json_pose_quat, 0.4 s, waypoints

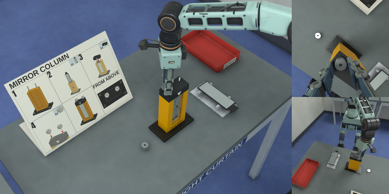R 639 179 242, 1 0 -100, 78 -63 1, 33. Base. Camera 85 799 1128, 48 -45 -75, -69 -73 0
{"arm": {"position": [0.639, 0.179, 0.242], "rotation": [0.003, 0.902, 0.432, 0.002], "gripper": 0.033}, "base": [0.000, 0.000, 0.000]}

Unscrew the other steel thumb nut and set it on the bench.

{"arm": {"position": [0.641, 0.182, 0.238], "rotation": [0.003, 1.000, -0.011, 0.005]}, "base": [0.001, 0.000, 0.000]}
